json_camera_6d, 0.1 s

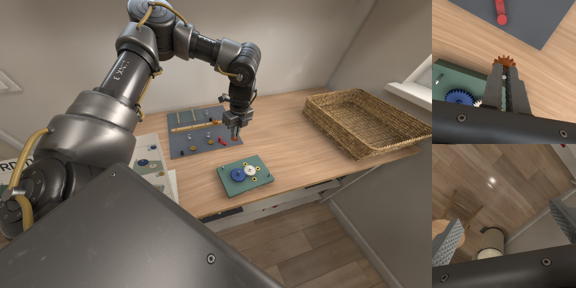R 476 188 260, 0 66 75, 29 -72 63, 110. L 82 -41 612, 0 65 76, 86 -38 33, 6. Base. Head 33 49. Camera 1391, 0 -66 -75
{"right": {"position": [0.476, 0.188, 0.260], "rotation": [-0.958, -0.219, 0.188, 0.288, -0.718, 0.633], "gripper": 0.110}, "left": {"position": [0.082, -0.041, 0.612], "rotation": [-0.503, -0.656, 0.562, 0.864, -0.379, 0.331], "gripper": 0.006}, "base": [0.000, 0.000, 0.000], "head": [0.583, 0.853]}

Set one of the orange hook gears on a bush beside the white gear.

{"right": {"position": [0.477, 0.188, 0.260], "rotation": [-0.957, -0.219, 0.187, 0.288, -0.718, 0.633], "gripper": 0.110}, "left": {"position": [0.124, -0.002, 0.578], "rotation": [-0.338, -0.709, 0.619, 0.941, -0.252, 0.225], "gripper": 0.001}, "base": [0.000, 0.000, 0.000], "head": [0.583, 0.853]}
